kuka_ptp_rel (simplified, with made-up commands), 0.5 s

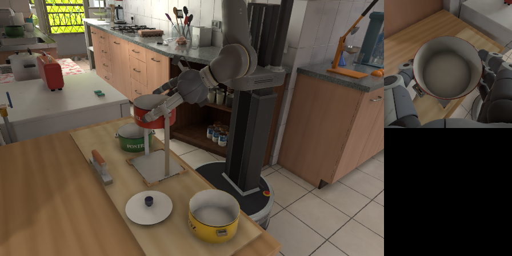R joints -43 43 16 86 138 -91 63, 606 366 235, 65 -50 -58, -61 -79 0, 123, tips 0 -74 177, 30 69 179, 0 72 178, -30 69 179. Torso joints 790. Camera 861 1076 559, -42 -78 -46, -89 45 4

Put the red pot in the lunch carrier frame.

PTP_REL {A1 -0.11, A2 0.38, A3 -0.20, A4 0.37, A5 -0.40, A6 0.51, A7 0.50}
GRIP(108.7)
